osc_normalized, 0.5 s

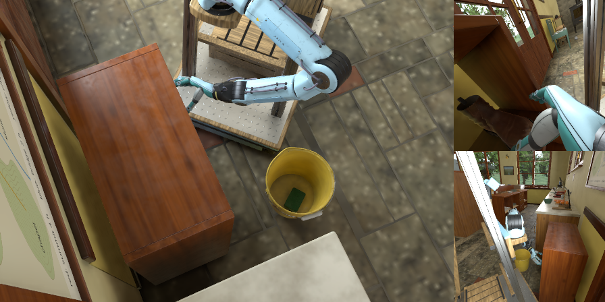R 484 -118 607, 68 -59 -44, -65 -76 1, 96, tips 15 -12 123, 20 102 125, 4 106 125, -13 107 122, -28 105 102. Camera 1162 286 2402, -30 -9 -95, -36 93 2

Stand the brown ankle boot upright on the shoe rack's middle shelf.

[-0.068, 0.072, 0.005, 0.000, 0.000, 0.000, -1.00, 0.000, 0.000, 0.000, 0.000, 0.000, 0.000, 0.000, 0.000, 0.000, 0.000, 0.000, 0.000, 0.000, 0.000, 0.000]
